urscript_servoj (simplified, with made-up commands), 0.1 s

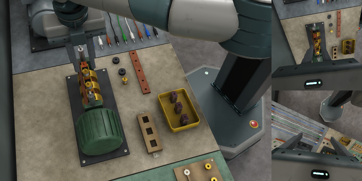R joints 125 64 -80 138 -48 104 -99, 323 -301 399, 0 0 -100, 0 100 0, 128. L joints 100 2 -104 65 -75 82 -45, 690 -59 197, 0 0 -100, -96 28 0, 32. Torso joints 729. Camera 809 380 763, -29 -45 -85, -85 52 2
right: servoj([2.1887, 1.1215, -1.4005, 2.4084, -0.8318, 1.8218, -1.7310])
right: rq_move(0)
left: servoj([1.7493, 0.0307, -1.8073, 1.1337, -1.3165, 1.4367, -0.7842])
left: rq_move(192)
set_torso([0.729])

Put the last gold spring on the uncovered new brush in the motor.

left: servoj([1.7907, 0.0561, -1.7891, 1.2247, -1.2983, 1.4541, -0.7215])
